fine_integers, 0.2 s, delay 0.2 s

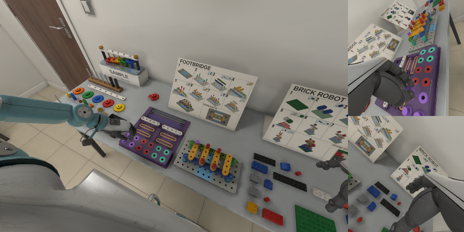R 383 -294 253, 0 0 -100, 100 0 0, 96, tips 15 -12 123, 21 106 124, 4 106 125. L 329 375 97, 5 -6 -100, -70 71 -8, 7, tips 15 -36 124, 25 -56 125, 5 -60 125. Base. Camera 110 33 669, 58 28 -77, 43 -90 0
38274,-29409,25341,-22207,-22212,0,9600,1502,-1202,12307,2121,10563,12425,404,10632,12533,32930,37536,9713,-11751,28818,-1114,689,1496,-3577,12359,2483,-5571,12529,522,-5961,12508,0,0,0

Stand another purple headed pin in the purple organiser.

38269,-29438,25317,-22205,-22219,-2,9600,1500,-1198,12309,2123,10560,12426,403,10630,12534,32929,37561,9342,-11747,28807,-1093,0,1823,-5581,11556,2186,-4491,12111,517,-4906,12022,5,-3,1
